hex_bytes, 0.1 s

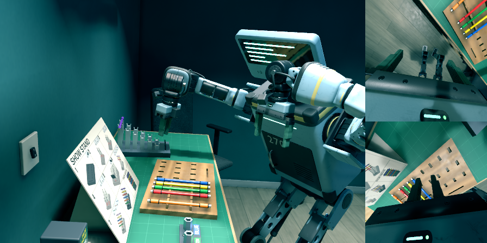R -51 403 1273, -14 99 3, 50 5 86, 24. L 302 311 993, 0 100 0, -53 0 85, 110. Base. Camera 601, 2 27 96, 100 -6 0

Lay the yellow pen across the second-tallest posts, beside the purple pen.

6FA77E8507FA7F3748C70800800800800800800000800800800
